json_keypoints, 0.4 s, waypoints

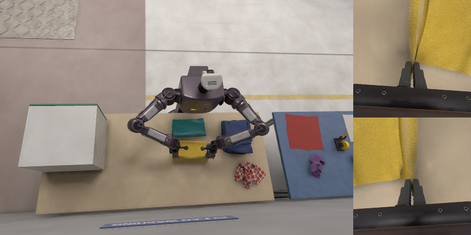R 422 -153 945, 27 14 -95, 96 -3 27, 4. L 434 99 945, 26 -14 -96, -96 2 -27, 4. Base. Camera 697 -346 2686, -32 12 -94, 5 99 10
{"right": {"points": [389.6, -169.6, 1059.6, 409.9, -152.9, 941.9, 433.5, -153.6, 948.4]}, "left": {"points": [402.8, 115.9, 1059.3, 422.3, 99.4, 941.4, 445.9, 98.8, 947.9]}, "base": [0.0, 0.0, 0.000]}

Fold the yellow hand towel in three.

{"right": {"points": [316.0, -166.2, 1034.9, 351.3, -149.8, 920.8, 372.3, -150.4, 929.5]}, "left": {"points": [329.1, 119.2, 1034.6, 363.8, 102.5, 920.4, 384.5, 102.0, 929.0]}, "base": [-0.1, -0.4, -0.001]}
